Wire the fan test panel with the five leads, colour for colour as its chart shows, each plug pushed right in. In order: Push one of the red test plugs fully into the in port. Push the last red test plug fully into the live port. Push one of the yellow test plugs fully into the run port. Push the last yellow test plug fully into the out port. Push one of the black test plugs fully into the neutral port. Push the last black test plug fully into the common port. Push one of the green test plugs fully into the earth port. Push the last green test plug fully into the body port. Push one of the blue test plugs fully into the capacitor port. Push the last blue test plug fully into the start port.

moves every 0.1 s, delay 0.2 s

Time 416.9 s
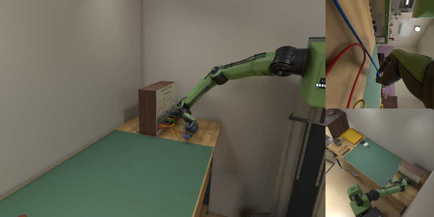C517 R538613492456556430578485439000t512536624i516557626m507544564r490541557e587537530

R501477499m500500502e500477500
R502483499e502479501
R502491500
hold
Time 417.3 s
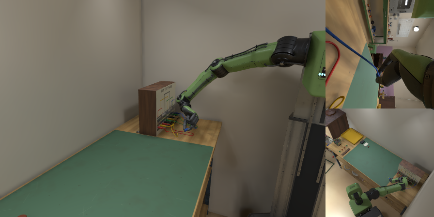C517 R538603492456556430578485439000t512536624i516558626m507544566r490541559e586527530

hold
hold
hold
B500500499
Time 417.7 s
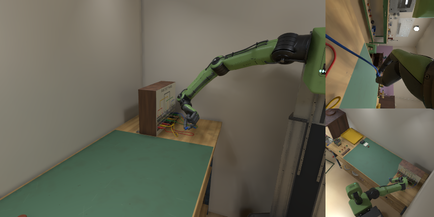C517 R538602492455556430577485438000t512536624i516558626m507544567r490541559e587524531

B500500489
B500500472
R500500501 B500500453
R501500502 B500500443
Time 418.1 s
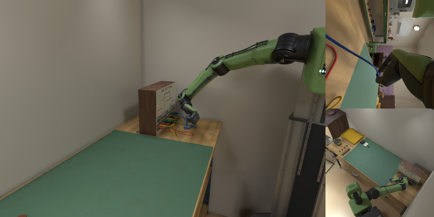C517 R539602496453556432575485436000t512536624i516558626m507544567r490541559e589524533

B500500444
B500500457
B500500477
hold
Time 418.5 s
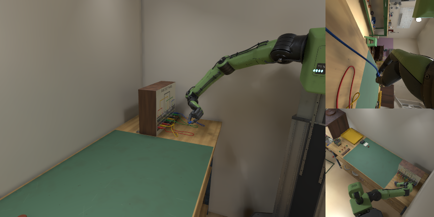C517 R548602518443556439565485425000t512536624i516558626m507544567r490541559e603524546

R499500498
R499500498
hold
hold
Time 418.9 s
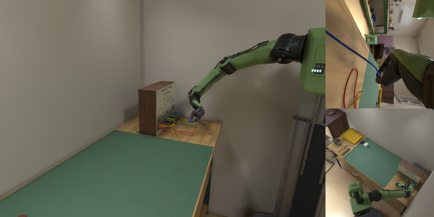C517 R549602518443556440564485425000t512536624i516558626m507544567r490541559e604524547

R494501494502499504500
R488502488504499508500t501508498i502492498
R481503482505498511500
R478503479507498514500i501492498m500500499
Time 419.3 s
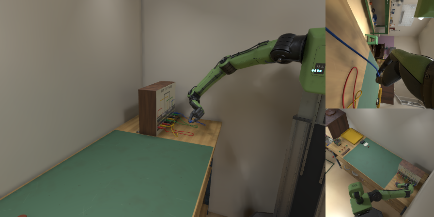C517 R547602517441555441565489425000t512536624i516558626m507544567r490541559e604524547

R477502477508497515500t501508498r500501499
R478501477508497516500t502510497i501490497m500500498
R478500476508497516500t502511497i502489496r500501498
R479499475509497517500t502513496i502488495m500501498
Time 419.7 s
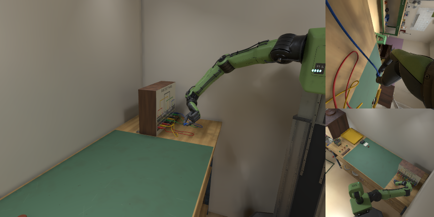C517 R537603507432547444568512428000t511537624i516557626m507544566r490542558e600522545

R480500475509498517500t503514496i502487495
R482501477510499516500t504516495i502486495m500500498r499500499
R484502480510501515500i502485495m500500499
R485502483510502514500
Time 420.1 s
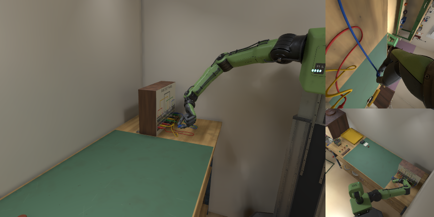C517 R529602499425538447565534432000t510537624i517557626m507545564r490543557e598520544

R488502485509502512500
R491501488508502510500t505513496i501487495r500501499
R494501492506502507500t504508498i500491497
R496500495504502504500t504507498i500493497m500500501r501500500
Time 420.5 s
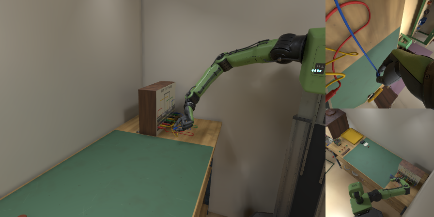C517 R523603492417530453556554437000t510538624i517557626m507545563r489543556e597520544

R497500495504501504500r501499502
R496500494505502505500m500499502
R495500493507503507500
R494500492508505508500
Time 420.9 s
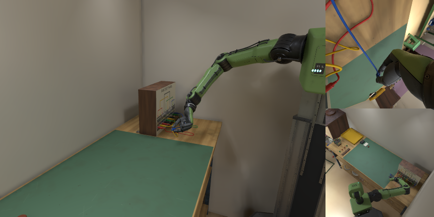C517 R521603490414527457550563440000t511537624i516557626m507545564r490543557e597520544

R495499492509506509500
R495499493508507509500
R496498495508508508500
R498498496507509506500t502509498i501491498
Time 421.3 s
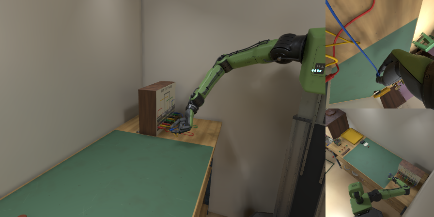C517 R518603487408521466538574445000t512537624i516558626m507544565r490542557e598522544

R499498497507510505500t502508498i501492498
R500498498506510505500
R501499498505509504500
R502499499503507503500
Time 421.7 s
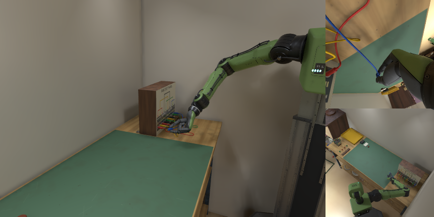C517 R517601487403515483522583449000t511537625i516558626m507544565r490542557e602528544

R502500499502505501500
R501499499502505501500
R502498500503508502500
R503497501505512502500
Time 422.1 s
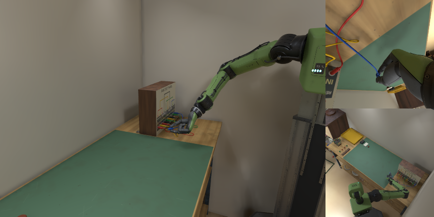C517 R518601486401513490516585451000t511537625i516558626m507544565r490542557e604532544

R504496503506517502500
R504496505507520501500
R503496508508523499500
R502497510508524497500t502509497i501491497
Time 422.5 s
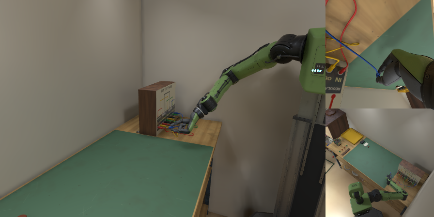C517 R519600488401511510505589455000t511537625i516558626m507544565r490542557e607540542

R502499509506523495500t502511497i501490497m500500499
R503501506505521494500t502509497i501491497m500501499r500500499
R505502503504519492500t503508498i501492498
R508502499503518491500i501492497
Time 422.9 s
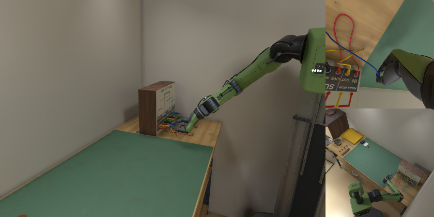C517 R520599493410513542497593464000t511537624i516558626m507544565r490542557e611555533

R511501494502517490500m500500501r500500501
R513500491502514489500
R512500490501511490500
R509500491500508492500
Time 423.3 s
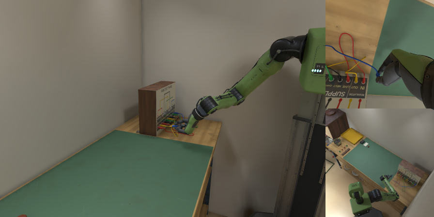C517 R525601493426522563501595467000t512536625i516558626m507545564r490542557e609566520

R505499495
R502499498500502498500
hold
R500500500500500500500
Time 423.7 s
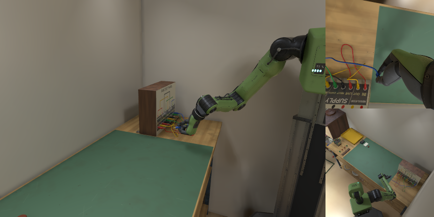C517 R528601490434529570507594468000t512536625i516558626m507545565r490542558e607570511

B500500499
Rt501509498 B500500491
B500500477
B500500460
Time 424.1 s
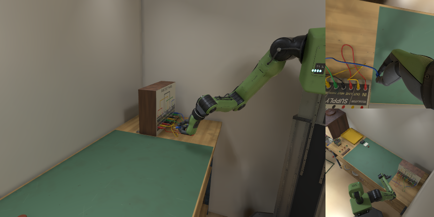C517 R528601490435529570507594468000t512536625i516558626m507545565r490542558e607570511

R501500501 B500500445
R501500502 B500500434
B500500428
B500500426
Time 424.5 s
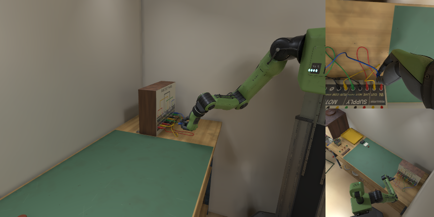C517 R534601508443529577503594467000t511537625i516558626m507545565r490542558e613570518

B500500429
B500500435
B500500445
B500500459
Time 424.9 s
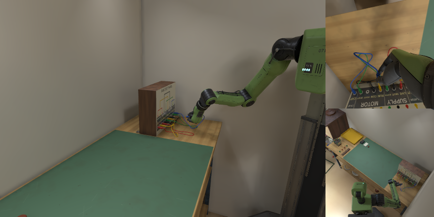C517 R550601537460529587496594467000t511537625i516558626m507545565r490542558e629570530

B500500476
R499499499
R499499498
hold
